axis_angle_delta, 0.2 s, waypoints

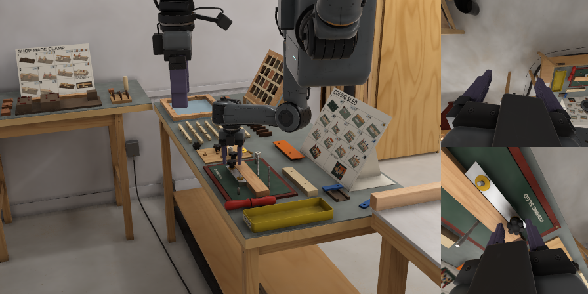R 239 -454 63, 0 0 -100, 98 -19 0, 47. L 371 466 593, 0 0 -100, 0 -100 0, 94. Base. Camera 314 1497 883, -2 -93 -36, -100 3 -2

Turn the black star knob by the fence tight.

right position: 0.0 0.0 -0.1; rotation: 0.00 0.00 1.00 17.7
left position: 0.0 0.0 0.0
base: 0.0 0.0 0.0
